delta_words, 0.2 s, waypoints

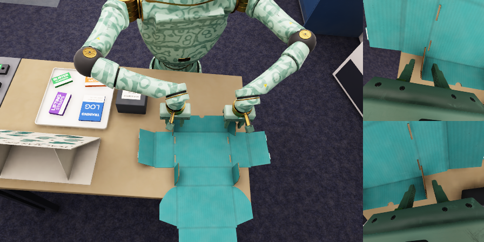R 31 921 472, 1 100 -1, -100 1 -2, 44. L 268 922 473, 0 100 0, -100 0 -1, 44. Base. Camera 1745, 6 88 46, 100 -6 0

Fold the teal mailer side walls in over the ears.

R left 2 near 2 L left 1 near 2 B500500500
